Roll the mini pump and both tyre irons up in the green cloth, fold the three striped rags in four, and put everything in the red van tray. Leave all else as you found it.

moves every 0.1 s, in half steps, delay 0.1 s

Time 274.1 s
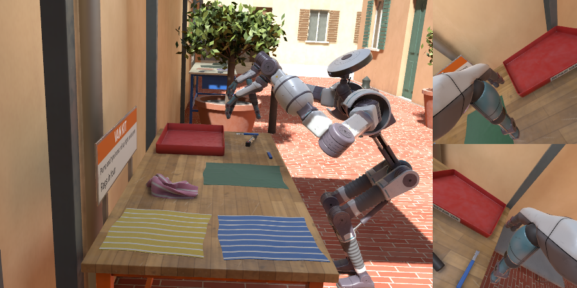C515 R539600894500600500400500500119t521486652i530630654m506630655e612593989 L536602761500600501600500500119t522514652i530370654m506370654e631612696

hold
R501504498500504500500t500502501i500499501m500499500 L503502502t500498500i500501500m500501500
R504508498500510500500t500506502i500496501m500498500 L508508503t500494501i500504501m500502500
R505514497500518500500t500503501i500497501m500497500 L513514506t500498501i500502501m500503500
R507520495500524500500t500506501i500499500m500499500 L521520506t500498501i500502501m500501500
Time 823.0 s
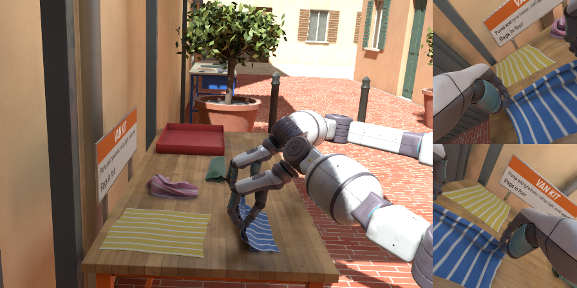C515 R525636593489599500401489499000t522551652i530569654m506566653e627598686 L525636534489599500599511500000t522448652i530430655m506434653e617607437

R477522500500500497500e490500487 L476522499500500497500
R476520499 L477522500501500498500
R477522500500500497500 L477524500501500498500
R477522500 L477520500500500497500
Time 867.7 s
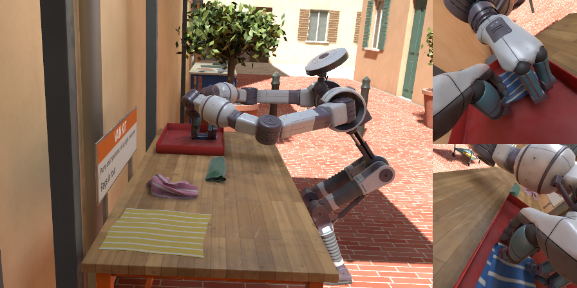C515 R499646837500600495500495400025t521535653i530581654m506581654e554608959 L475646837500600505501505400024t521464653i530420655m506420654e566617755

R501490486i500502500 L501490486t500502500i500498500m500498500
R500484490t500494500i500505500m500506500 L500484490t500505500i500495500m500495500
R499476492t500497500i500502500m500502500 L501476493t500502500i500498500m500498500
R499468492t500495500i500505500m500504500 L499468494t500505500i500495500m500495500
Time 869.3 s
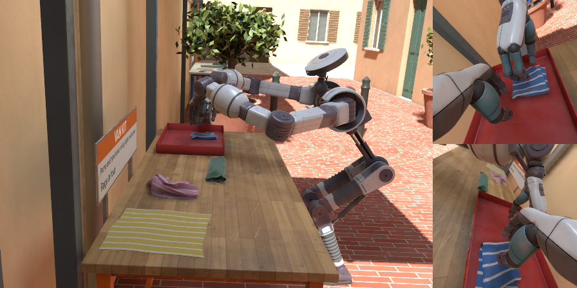C515 R494625849498600495451495413045t521525653i530591654m506591654e560591973 L477626822497600505550505413044t521474653i530409655m506409655e577608736

R485484539499530502500e518478529 L505486484502470501500
R487490536500530500500 L507486485502470501500
R487488533500530500500 L507486485500468503500
R488486531500530503500 L506486487500468503500
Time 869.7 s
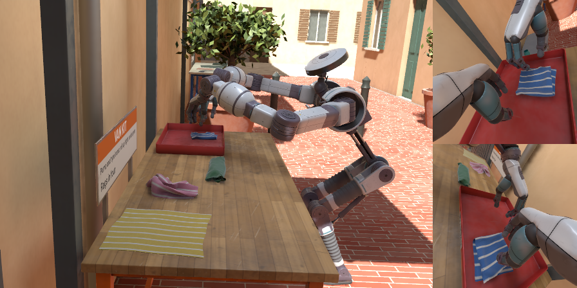C515 R491622857496600495432494427045t521525653i530591654m506591654e564587979 L478623819496600504569506428044t521474653i530409655m506409655e582605731

R488488531500532503500 L507488488500470500500
R488490531499532502500 L506488489500470500500
R486492530499530502500e510480510 L507488488500470503500e515482484
R485492532502530501500 L507488488500470503500
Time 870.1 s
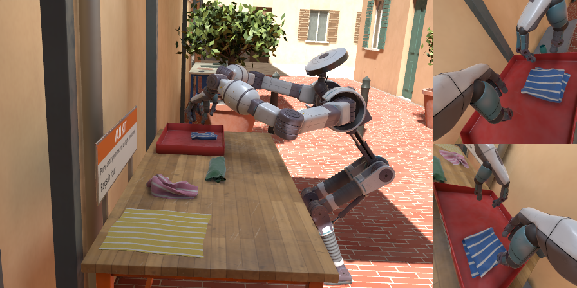C515 R488620864494600496417493445045t521525653i530591654m506591654e566583982 L480621816494600504584507446044t521474653i530409655m506409655e586603727

R486488530502530501500 L507488491502468501500
R488492529500530503500 L509492492502468501500
R485496529500532503500 L509492492500470503500
R485496529500532500500 L508492493499470502500
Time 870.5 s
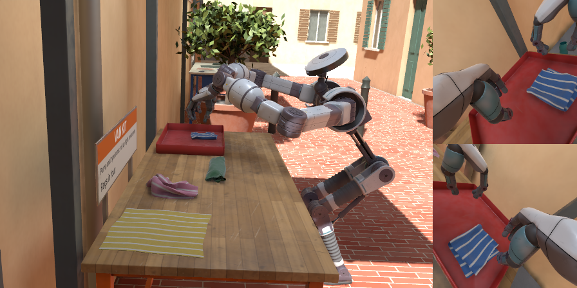C515 R485618871492600497406492466045t521525653i530591654m506591654e567581983 L482618814492600503594509467044t521474653i530409655m506409655e588601725

R489494524500526500500e501484498 L507494495500472500500
R491498518502520501500 L506496499500480500500
R494500511502514501500 L504498498499488502500
R498500503 L501500498
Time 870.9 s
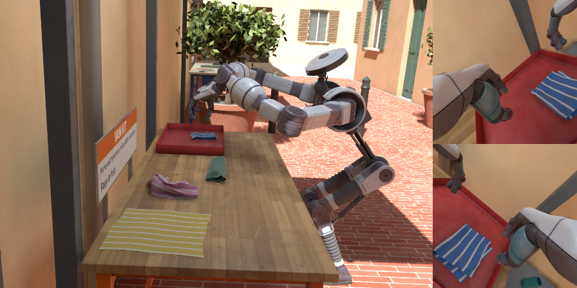C515 R483617876492600498402491482045t521525653i530591654m506591654e568579983 L483617813491600502598509483044t521474653i530409655m506409655e587600725

hold
hold
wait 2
B500501500
B500503500
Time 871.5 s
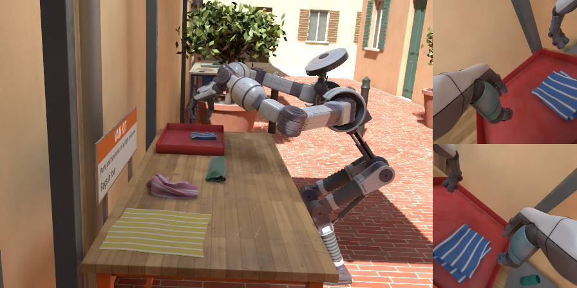C515 R483617875491600499402491483045t521525653i530591654m506591654e567578983 L483617813491600501598509483044t521474653i530409655m506409655e587600725

R500500500 B500504500
B500505500
B500506500
B500507500
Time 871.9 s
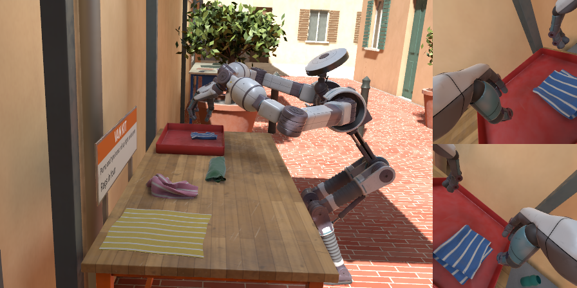C515 R483617873491600499402491482045t521525653i530591654m506591654e568578981 L483617811491600501598509483044t521474653i530409655m506409655e587600723

L500500500 B501509500
B501510500
B500511500
B500513500
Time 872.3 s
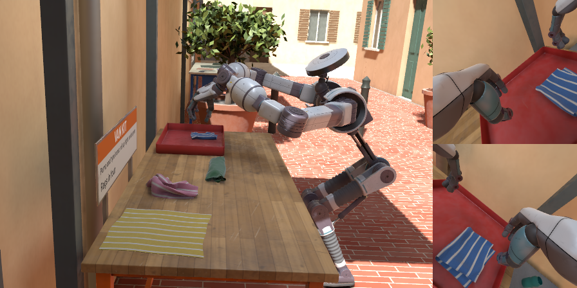C515 R482617869492600499402491482045t521525653i530591654m506591654e567578976 L482618806491600501598509483044t521474653i530409655m506409655e587600719

B500514500
B500515500
B501516500
B501517500
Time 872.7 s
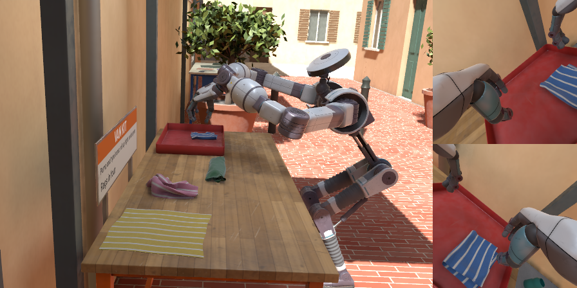C515 R483617863491600499402491482045t521525653i530591654m506591654e567578970 L483617800491600501598509483044t521474653i530409655m506409655e587600712

B501518500
B500519500
B500521500
B501522500
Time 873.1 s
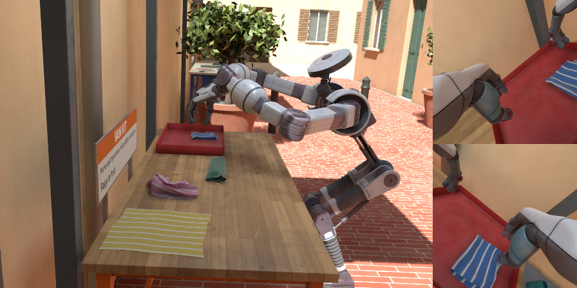C515 R482617854491600499402491482045t521525653i530591654m506591654e567578961 L483617792491600501598509483044t521474653i530409655m506409655e587600704

B501523499
B501524500
B501525500
B501525500
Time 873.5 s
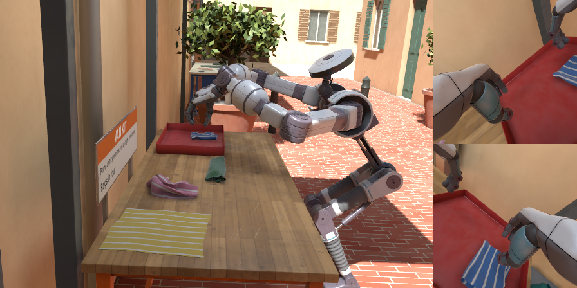C515 R482617844491600499402491483045t521525653i530591654m506591654e567578951 L482617781491600501598509483044t521474653i530409655m506409655e587600693

B500526500
B500528500
B501529500
B501530500
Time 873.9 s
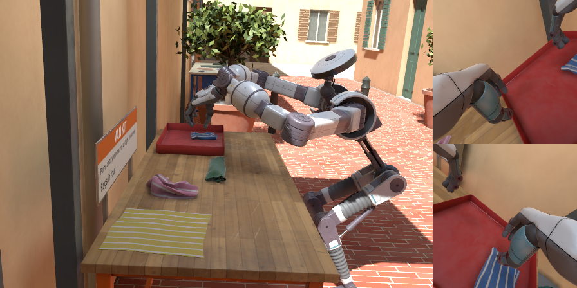C515 R482617832491600499402491483045t521525653i530591654m506591654e567578939 L482617769491600501598509483044t521474653i530409655m506409655e587600681

B501530500
B501531499
B501532499
B501533500
